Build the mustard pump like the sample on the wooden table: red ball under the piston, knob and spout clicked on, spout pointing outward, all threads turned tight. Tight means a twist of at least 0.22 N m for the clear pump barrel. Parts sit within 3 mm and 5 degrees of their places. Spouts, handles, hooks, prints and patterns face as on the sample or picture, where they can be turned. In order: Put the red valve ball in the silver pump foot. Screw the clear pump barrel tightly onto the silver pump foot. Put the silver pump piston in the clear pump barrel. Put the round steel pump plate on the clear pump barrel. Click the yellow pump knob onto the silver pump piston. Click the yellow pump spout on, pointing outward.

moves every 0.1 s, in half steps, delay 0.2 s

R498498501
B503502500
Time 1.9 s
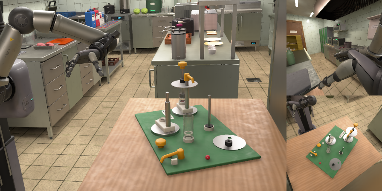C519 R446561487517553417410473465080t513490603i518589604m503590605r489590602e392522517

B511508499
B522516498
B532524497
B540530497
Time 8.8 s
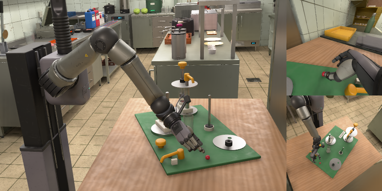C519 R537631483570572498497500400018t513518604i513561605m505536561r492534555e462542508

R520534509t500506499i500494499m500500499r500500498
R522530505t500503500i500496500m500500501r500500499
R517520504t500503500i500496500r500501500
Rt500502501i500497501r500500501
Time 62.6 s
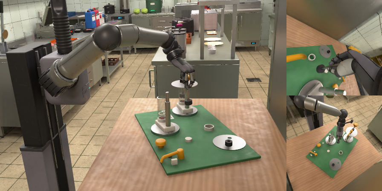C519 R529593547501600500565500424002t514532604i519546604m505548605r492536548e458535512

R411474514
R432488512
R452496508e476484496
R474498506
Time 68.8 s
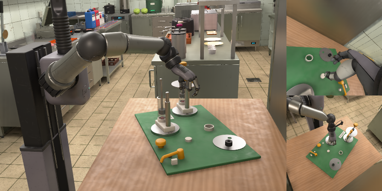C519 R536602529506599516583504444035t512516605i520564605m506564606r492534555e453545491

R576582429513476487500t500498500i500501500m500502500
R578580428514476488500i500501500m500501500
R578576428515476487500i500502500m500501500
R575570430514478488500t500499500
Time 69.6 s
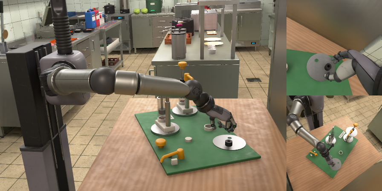C519 R562627505510594534595501468040t512513605i520566605m506566606r492534555e462573488

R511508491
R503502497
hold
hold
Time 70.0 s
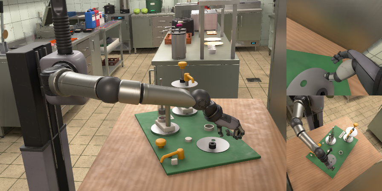C519 R565630502511593536596500471040t512513605i520566605m506566606r492534555e464578490

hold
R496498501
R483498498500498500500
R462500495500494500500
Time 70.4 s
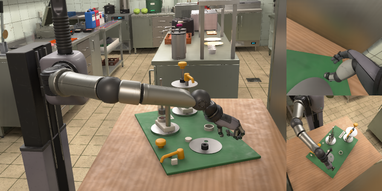C519 R565630502511593536596500471040t512513605i520566605m506566606r492534555e464578490

R436500488500490500500
R415502485500486500500
R410502486500486500500
R419502490500486500500
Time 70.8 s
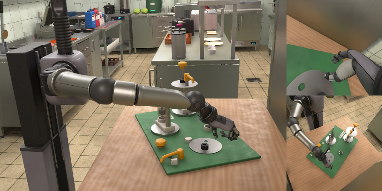C519 R556631500509593536597500475040t512513605i520566605m506566606r492534555e456575481

R440502493500490500500
R458502496500492500500
R475500498
hold
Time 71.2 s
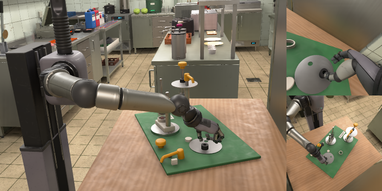C519 R545632498507593537598500482040t512513605i520566605m506566606r492534555e446575473

hold
hold
hold
R498512507t500501500i500499500m500499500
R497526513498500501500t500505500i500496500m500495500
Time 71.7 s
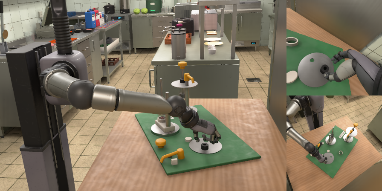C519 R543632498507593537599500483040t512513605i520566605m506566606r492534555e445575472

R498538517i500495500m500494500
R500538518t500505500i500495500m500494500
R500526513t500502500m500498500
Rt501507499i500496500m500496499
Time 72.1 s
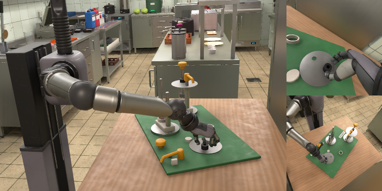C519 R543637500506593537599500483031t513517605i520562605m506561606r492534555e447576473

Rt500502500m500498500
Rt501509498i500495499m500495498
Rt499500500i500499500m499500500
Rt500499500i500496500m500496500
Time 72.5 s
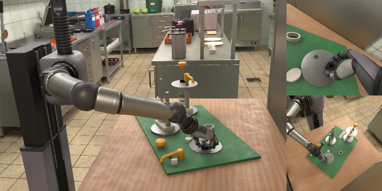C519 R543639501506593536599500483022t513522604i520557605m506556605r492534555e447576474

Rt500502500i500498500m500499500
Rt501513496i499493498m500494498r500500498
Rt502520494i499492497m499493497
R498498501500502500500r500500498
R497496503500512500500t502519494i499490497m500492497r500500498
R496494501500524500500r500500498
R493494501500534500500t502519494i499489497m500491497r500500498
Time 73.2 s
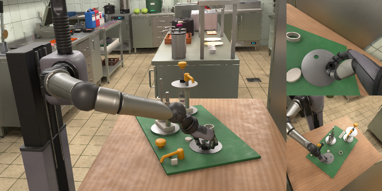C519 R543639501507593536598500481019t512524604i520556605m505555604r492534553e447576474

R491494502500542500500t503520493r500500498
R493494504500544500500t503522492i498488496m499490496r500500498
R493494504499546498500t504524491i498487496m499488495r500500498
R495494504499548498500t504525490r500500498
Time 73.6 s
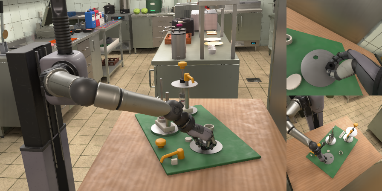C519 R542638501514593534591501460018t512524604i520555605m505555605r492534550e447572474

R495496504500548497500r500501498
R495496507502548499500e511506507
R494496508500546500500
R494496508500546500500
